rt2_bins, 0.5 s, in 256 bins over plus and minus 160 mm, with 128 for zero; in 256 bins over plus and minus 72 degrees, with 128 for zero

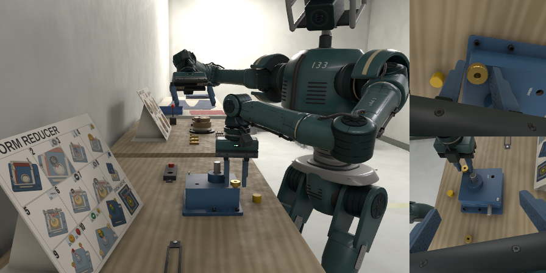R 382 -207 280, 20 74 -65, 96 -27 0, 110. L 401 39 86, 0 0 -100, 82 -57 0, 35. Base. Camera 958 761 392, -52 -83 -20, -85 53 1

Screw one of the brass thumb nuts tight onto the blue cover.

0 128 128 128 128 128 128 0 128 128 128 128 128 130 252 128 128 128
